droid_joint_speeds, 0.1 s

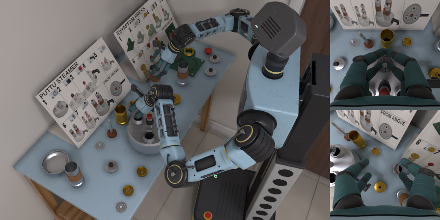R joints 45 61 -48 125 53 -74 128, 510 -204 961, 54 16 -83, 28 -96 0, 65, tips 19 -41 131, 19 41 131, -19 41 131, -19 -41 131. L joints 44 19 -57 105 22 -86 135, 537 12 914, 57 -15 -81, -27 -96 -1, 0, tips 19 7 130, 19 -6 130, -19 -12 132, -19 12 132. Torso joints 694. Base. Camera 187 820 2022, 16 -59 -79, -96 -26 0

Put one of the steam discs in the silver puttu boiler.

[0.00, 0.00, 0.00, 0.00, 0.00, 0.00, 0.00, 0.42, 0.000, 0.000, 0.000, 0.000, 0.000, 0.000, 0.000, 0.000, 0.000, 0.000, 0.000, 0.000, 0.00, 0.00, 0.00, 0.00, 0.00, 0.00, 0.00, 1.00, 0.000, 0.000, 0.000, 0.000, 0.000, 0.000, 0.000, 0.000, 0.000, 0.000, 0.000, 0.000, 0.000, 0.000, 0.000, 0.00]
